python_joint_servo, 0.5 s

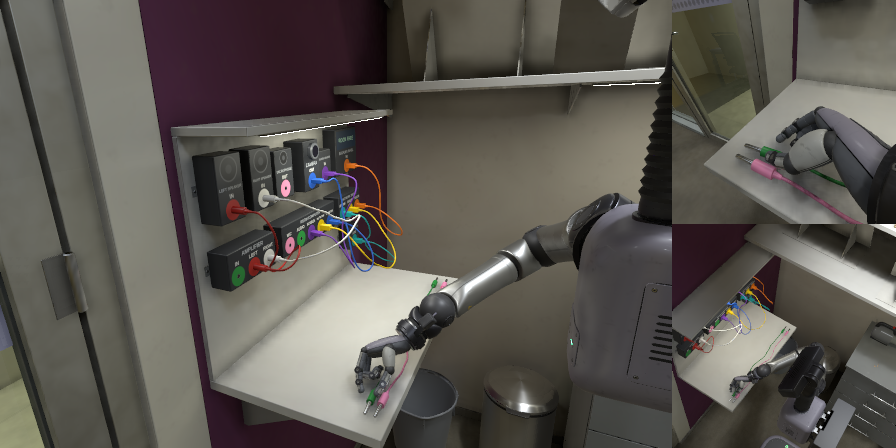R joints 32 65 114 120 39 18 -98, 426 -42 19, -4 76 -65, 100 5 0, 8, tips 13 24 104, 13 54 105, 5 36 62, -8 34 55. Torso joints 801. Base. Camera 192 539 534, 43 -85 -30, -90 -44 -4
arm.servo_j([0.557, 1.136, 1.990, 2.098, 0.674, 0.316, -1.712])
arm.gripper.move(0.008)
arm.move_thumb(0.013, 0.024, 0.104)
arm.move_index(0.013, 0.054, 0.105)
arm.move_middle(0.005, 0.036, 0.062)
arm.move_ring(-0.008, 0.034, 0.055)
torso.move(0.801)
base.move(0.000, 0.000, 0.000)

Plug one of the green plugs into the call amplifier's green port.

arm.servo_j([0.555, 1.119, 1.981, 2.074, 0.665, 0.306, -1.712])
arm.gripper.move(0.011)
arm.move_thumb(0.013, 0.023, 0.105)
arm.move_index(0.012, 0.056, 0.105)
arm.move_ring(-0.008, 0.034, 0.056)
